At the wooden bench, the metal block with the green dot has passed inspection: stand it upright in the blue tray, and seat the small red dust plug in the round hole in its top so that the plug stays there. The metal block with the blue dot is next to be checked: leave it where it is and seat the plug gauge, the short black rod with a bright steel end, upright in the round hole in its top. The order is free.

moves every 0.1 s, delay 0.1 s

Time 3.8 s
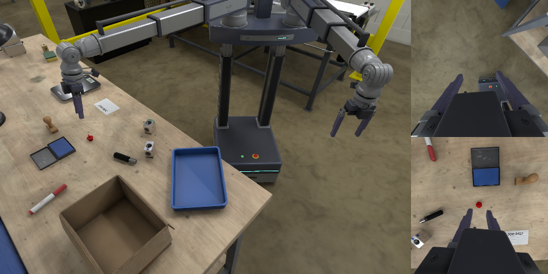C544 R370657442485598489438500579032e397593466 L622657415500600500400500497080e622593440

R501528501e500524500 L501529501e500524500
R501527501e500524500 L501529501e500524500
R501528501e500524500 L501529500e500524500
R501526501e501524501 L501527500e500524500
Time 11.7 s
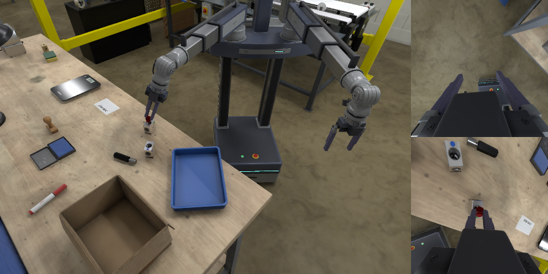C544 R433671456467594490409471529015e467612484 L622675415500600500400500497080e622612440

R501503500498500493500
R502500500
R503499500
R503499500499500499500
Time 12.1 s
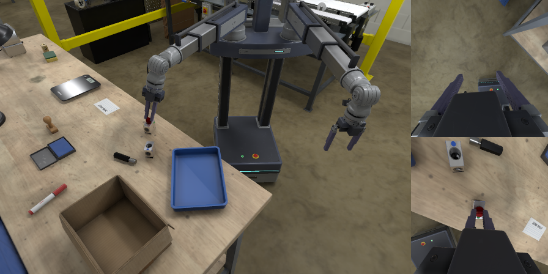C544 R433672456473596488407477530015e463612485 L622675415500600500400500497080e622612440

R502500500499500496500
R500502501498500494500
R499502501497500491500
R498502502497500490500
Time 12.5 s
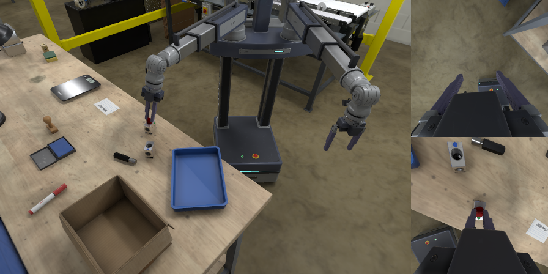C544 R434673456478597486406483530015e462612485 L622675415500600500400500497080e622612440

R498501501497500488500
R498500501497500489500
R499499501497500492500
hold
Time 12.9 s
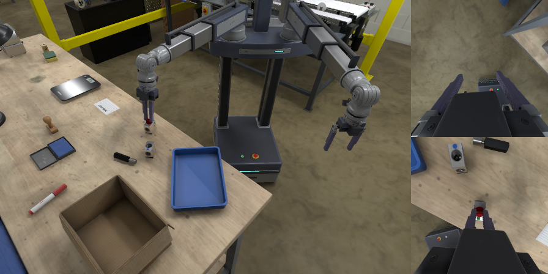C544 R433674456493598482405499531015e453612488 L622675415500600500400500497080e622612440

hold
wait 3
R500501501 L501501501
R500504501 L501504501
R500504501 L501505500
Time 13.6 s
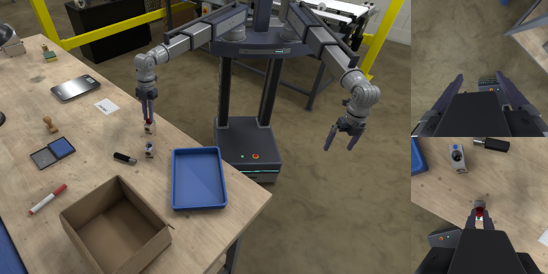C544 R433674456494598481405500530015e451613488 L622675415500600500400500497080e622613441

L500502500
hold
hold
R500499500500500500538
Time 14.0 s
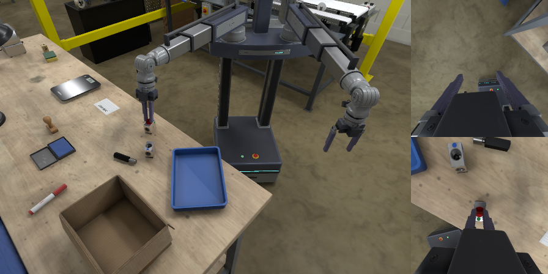C544 R433675456494598481405500530015e451614488 L622676415500600500400500497080e622614440

hold
hold
hold
hold
hold
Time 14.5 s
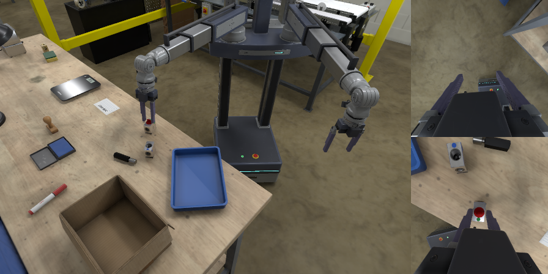C544 R433675456494598481405500530036e451614488 L622677415500600500400500497080e622614440

hold
R501499501
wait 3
R501501500 L501501501
R501507500e500509499 L501508501e500509500
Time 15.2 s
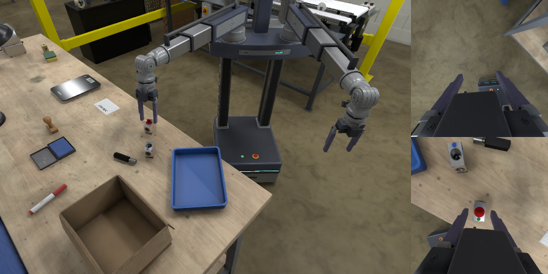C544 R433675456494598481405500530053e451614488 L622676415500600500400500497080e622614440

R500515501e500516499 L500515501e500516500
R500519501e500520499 L500519500e500520500
R500517501e500518499 L500517500e500518500
hold
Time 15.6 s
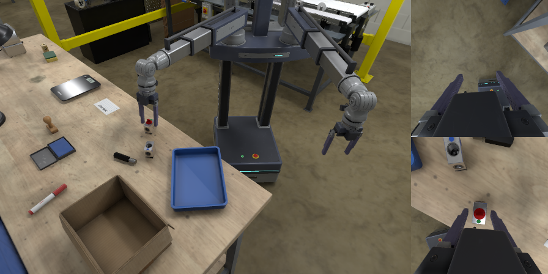C544 R433681456494598481405500530053e451619489 L622682415500600500400500497080e622619440

hold
L501498501
hold
hold
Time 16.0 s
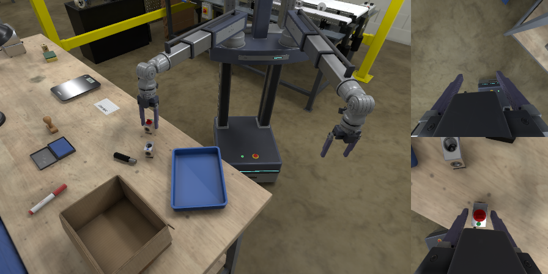C544 R433683456494598481405500530053e451621489 L622684415500600500400500497080e622621440

R501499500500500500460
R501499500500500500460
R500499500500500500460
R500499501
hold
R501499501500500500460
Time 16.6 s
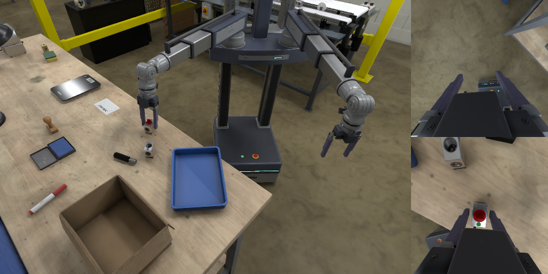C544 R433683456494598481405500530044e451621488 L622684415500600500400500497080e622621440

R501499500500500500466
hold
hold
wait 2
R500499501
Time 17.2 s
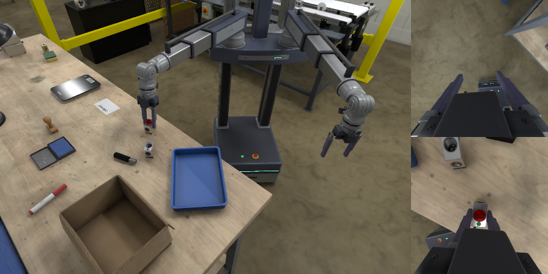C544 R433683456494598481405500530032e451621488 L622684415500600500400500497080e622621440

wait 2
R500497501 L500498501
R500491501e501492500 L500491501e500492500
R501482500e501484500 L500482500e500484500
R501473500e501477500 L501474500e500477500
R501471501e501476501 L501472501e500476500
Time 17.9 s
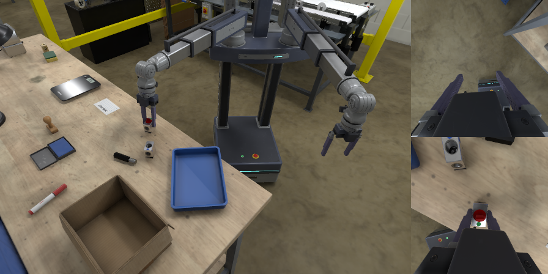C544 R433680456494598481405500531032e451618488 L622681415500600500400500497080e622618440

R500473501e501476501 L501474501e500476501
R500479501e500481500 L500480501e500481500
hold
R501497501
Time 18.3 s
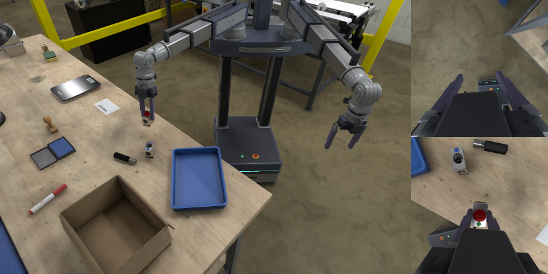C544 R433670456494598481405500530032e451609488 L622672415500600500400500497080e622609440

L501500500
hold
hold
R502498499
R510498490
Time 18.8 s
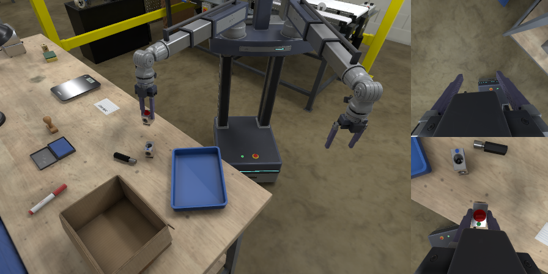C544 R433670456494598481405500530032e451609488 L622671415500600500400500497080e622609440

R520498480
R529498470
R534498464
R537498461
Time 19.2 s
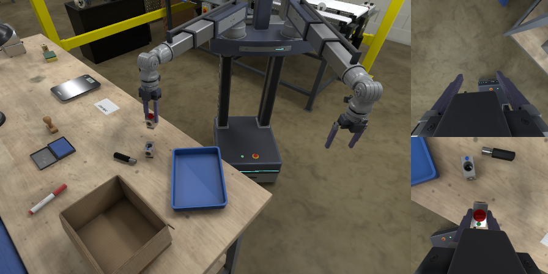C544 R439670449494598481405500531032e457608482 L622671415500600500400500497080e622608440

R538498460
R538498460
R537498461
R537497460
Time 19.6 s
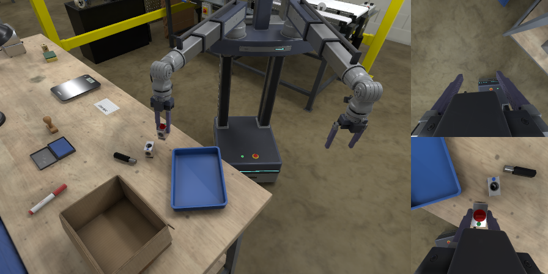C544 R454670433494598481405500531032e469608467 L622671415500600500400500497080e622608440

R537497460
R537498461
R537498461
R537497462
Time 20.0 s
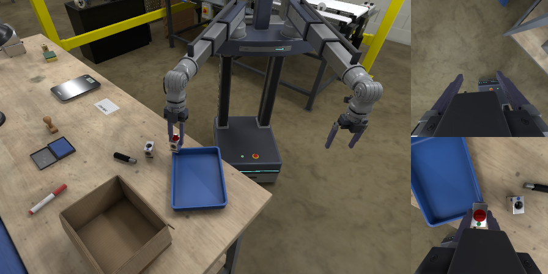C544 R468670416494598481405500531032e480608452 L622671415500600500400500497080e622608440

R534497464
R527497472
R520497480
R511497490
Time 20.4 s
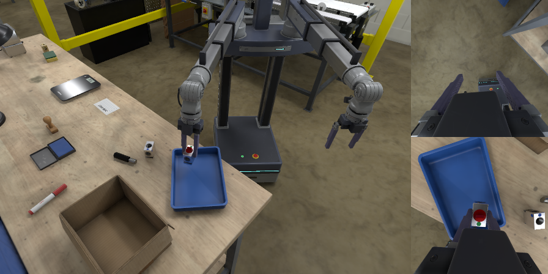C544 R481670402494598481405500531032e491608438 L622671415500600500400500497080e622608440

L500498502
hold
hold
hold
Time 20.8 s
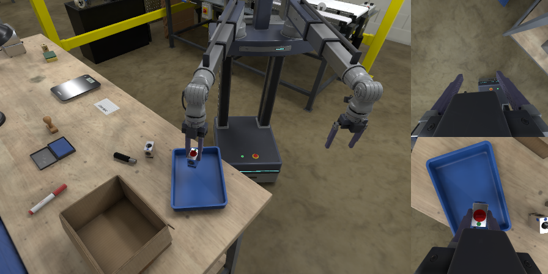C544 R484670399494598481405500530032e493608435 L622671415500600500400500497080e622608440

R500501501 L500501501
R500507501e501510500 L500508501e500510500
R500516501e501517500 L500517501e500517500
R501523501e501523499 L501524501e500523500
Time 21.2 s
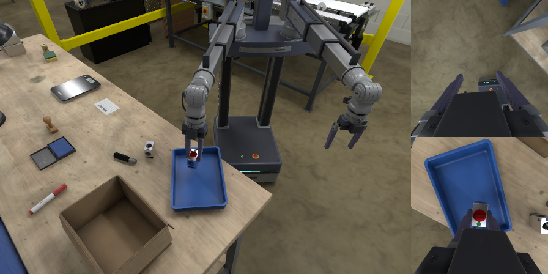C544 R484673399494598481405500531032e493612435 L622674415500600500400500497080e622612440

R501525501e501525499 L501526500e500525500
R501521501e501523501 L501521501e500523500
R500512501e500515500 L500513501e500515500
hold
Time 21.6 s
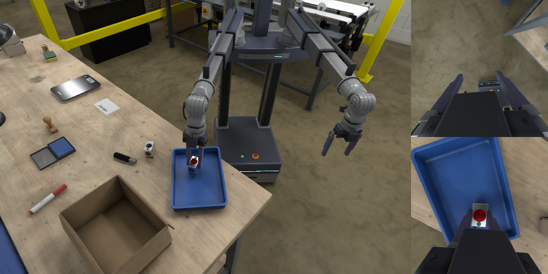C544 R484682399494598481405500531032e494619435 L622683415500600500400500497080e622619440

hold
hold
hold
R500499501500500500521
hold
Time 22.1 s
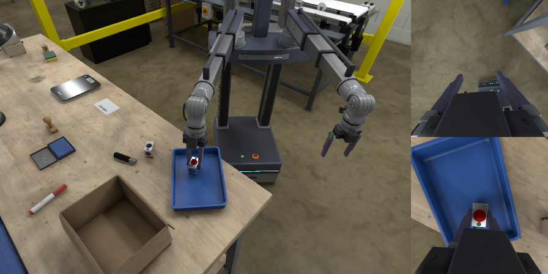C544 R484682399494598481405500530032e494620435 L622683415500600500400500497080e622620440

hold
hold
hold
hold
